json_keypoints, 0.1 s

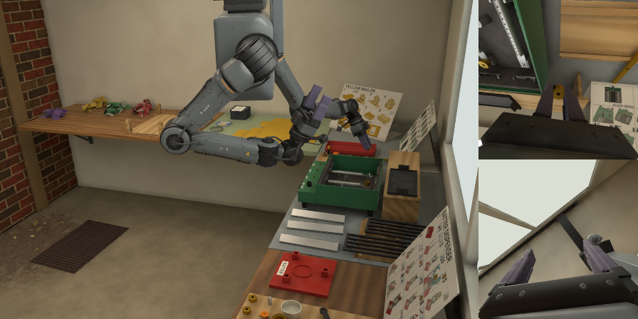R 233 -201 598, 45 2 89, -19 98 7, 94. L 523 495 164, 43 -21 -88, 41 91 -2, 22. Base. Camera 109 -1526 932, -9 92 -38, 100 8 -5
{"right": {"points": [179.6, -203.1, 490.8, 243.8, -256.9, 593.9, 222.6, -145.2, 602.5]}, "left": {"points": [471.7, 520.3, 269.4, 531.9, 514.3, 163.7, 514.5, 475.9, 164.4]}, "base": [0.0, 0.0, 0.000]}

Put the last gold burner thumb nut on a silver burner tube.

{"right": {"points": [179.4, -203.0, 490.9, 243.8, -256.7, 594.0, 222.5, -145.0, 602.4]}, "left": {"points": [490.0, 464.0, 278.6, 528.2, 465.1, 163.6, 516.5, 433.9, 164.3]}, "base": [-0.1, 0.1, 0.000]}
